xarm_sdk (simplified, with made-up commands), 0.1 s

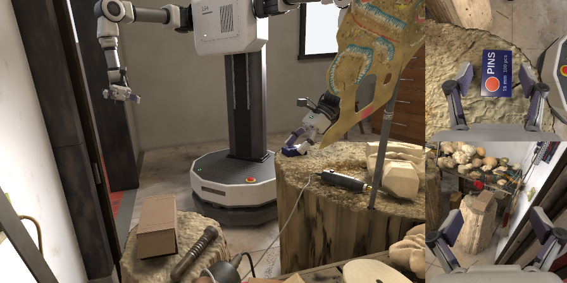R 585 -147 305, 56 83 -9, 81 -51 29, 96. L 342 403 107, 50 -49 -71, -70 -71 0, 70. Camera 1148 624 383, -79 -55 -29, -55 83 -7
right.set_servo_cartesian([585.2, -147.2, 304.7, 107.4, -72.1, 129.4])
right.set_gripper_position(850)
left.set_servo_cartesian([342.0, 403.3, 106.6, -179.7, -44.9, -44.9])
left.set_gripper_position(619)

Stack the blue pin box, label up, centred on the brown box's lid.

right.set_servo_cartesian([585.3, -147.2, 304.7, 107.0, -72.1, 129.8])
left.set_servo_cartesian([341.7, 403.2, 100.6, -179.8, -44.9, -44.9])
